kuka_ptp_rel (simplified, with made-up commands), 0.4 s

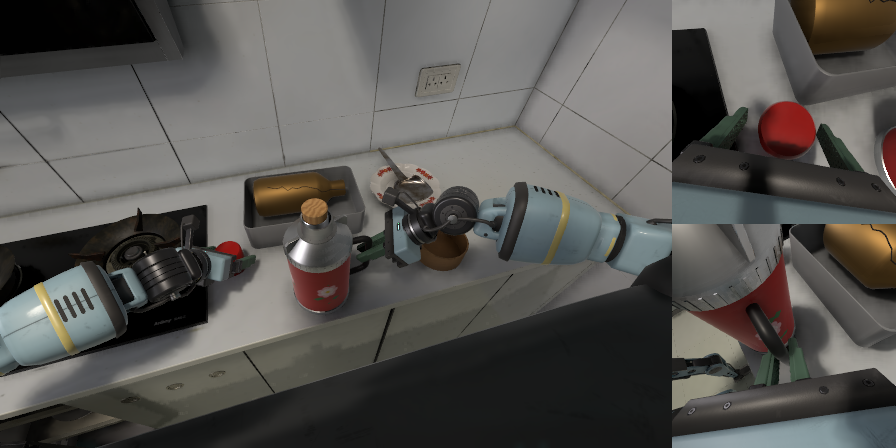R joints 63 59 -71 109 -93 39 -32, 455 -174 102, 26 66 -70, 93 -36 0, 14. L joints 74 36 -90 90 -149 35 49, 575 114 35, 60 -37 -71, -51 -86 2, 96. Torso joints 490. Base. Head -16 49. Camera 124 -21 611, 63 -18 -76, -27 -96 0

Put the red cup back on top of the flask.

R: GRIP(0.4)
L: PTP_REL {A1 0.17, A2 -1.59, A3 -0.98, A4 -2.93, A5 0.13, A6 -1.59, A7 0.08}
